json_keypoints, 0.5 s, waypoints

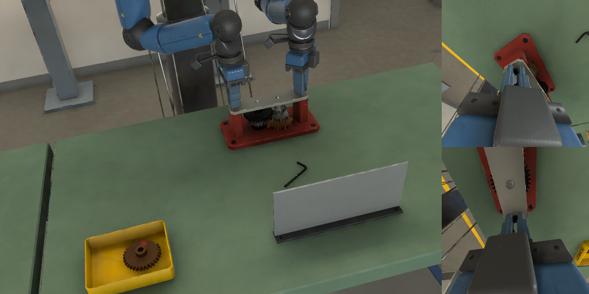R 349 -85 118, 0 1 -100, 96 -26 0, 12. L 407 98 118, 0 0 -100, 48 -88 1, 12. Base. Camera 1275 -585 807, -70 34 -63, 50 86 -10
{"right": {"points": [349.3, -85.8, 238.2, 334.0, -80.8, 118.2, 364.9, -89.2, 118.2]}, "left": {"points": [406.0, 98.5, 237.7, 414.1, 84.3, 117.8, 398.9, 111.9, 117.6]}, "base": [0.0, 0.0, 0.000]}

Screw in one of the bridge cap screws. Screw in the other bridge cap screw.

{"right": {"points": [348.9, -85.4, 237.9, 345.2, -72.4, 117.9, 352.3, -98.3, 117.8]}, "left": {"points": [405.2, 98.0, 237.5, 398.8, 87.4, 117.4, 411.9, 109.9, 117.6]}, "base": [0.0, -0.1, 0.000]}
